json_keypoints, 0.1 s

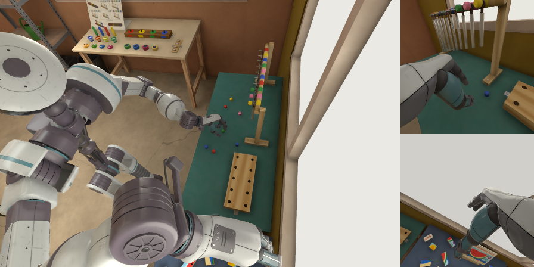R 710 -264 745, 0 0 -100, 100 0 0, 119, tips 21 -14 152, 30 130 154, 6 130 155. L 520 394 131, 45 -10 -89, -46 -88 -13, 20, tips 21 -30 154, 23 -86 155, 9 -54 93. Base. Camera 717 -313 1253, -24 50 -83, 96 26 -13
{"right": {"points": [709.8, -263.8, 864.8, 640.6, -263.9, 744.6, 779.6, -263.8, 745.0], "thumb": [21.3, -13.6, 151.9], "index": [30.0, 129.6, 153.6], "middle": [5.7, 130.3, 154.5]}, "left": {"points": [466.0, 406.6, 237.4, 511.2, 376.6, 128.5, 529.7, 411.6, 133.8], "thumb": [21.2, -29.9, 153.6], "index": [22.7, -86.3, 154.7], "middle": [8.7, -54.0, 92.7]}, "base": [0.0, 0.0, 0.000]}

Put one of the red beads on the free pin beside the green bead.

{"right": {"points": [709.7, -264.0, 864.8, 640.5, -264.1, 744.6, 779.5, -263.9, 745.0], "thumb": [21.2, -13.5, 151.9]}, "left": {"points": [471.7, 353.5, 208.2, 487.9, 329.2, 90.1, 510.2, 362.0, 93.1], "index": [22.6, -86.5, 154.7], "middle": [8.6, -54.2, 92.2]}, "base": [0.1, 0.0, 0.000]}
